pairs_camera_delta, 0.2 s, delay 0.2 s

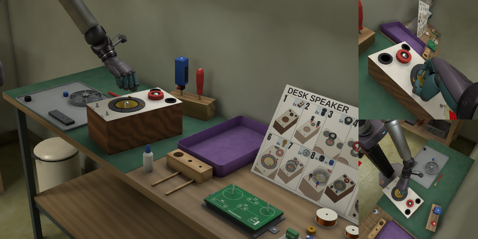R -182 -99 1757, 12 91 40, 74 19 -64, 5, tips 18 33 106, 18 61 108, 7 44 74, -10 40 66, -21 39 60. Base. Camera 821, 1 -90 -43

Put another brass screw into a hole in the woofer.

position x=+0 y=+2 z=+2 rotation rx=+2.9 ry=+19.2 rz=+2.9 grip=+1 thumb thumb_x=+0 thumb_y=+0 thumb_z=+0 index index_x=+0 index_y=+0 index_z=+0 middle middle_x=+0 middle_y=+0 middle_z=+0 ring ring_x=+0 ring_y=+0 ring_z=+0 little little_x=+0 little_y=+0 little_z=+0 | base forward=+0 left=+0 turn_left=+0.0
